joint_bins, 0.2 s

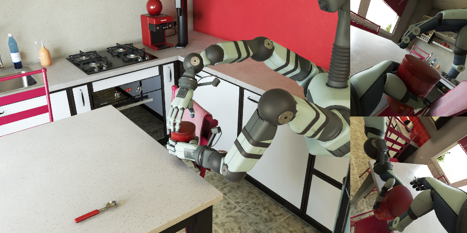R joints 127 -14 58 47 27 -50 -59, 547 170 1206, -1 1 -100, 34 94 1, 81, tips 13 -17 100, 18 95 101, 3 96 102, -11 96 99. L joints 134 30 -9 114 -63 19 12, 555 165 1139, 27 -95 -17, -96 -27 -1, 75, tips 12 9 103, 17 -79 105, 3 -78 106, -10 -80 103. Torso joints 788. Camera 355 1178 1758, 19 -87 -46, -98 -19 -4

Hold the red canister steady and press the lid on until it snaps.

138 139 132 142 131 126 129 255 128 128 128 128 128 128 128 128 128 128 128 128 128 130 127 125 130 131 131 189 128 128 128 128 128 128 128 128 128 128 128 128 128
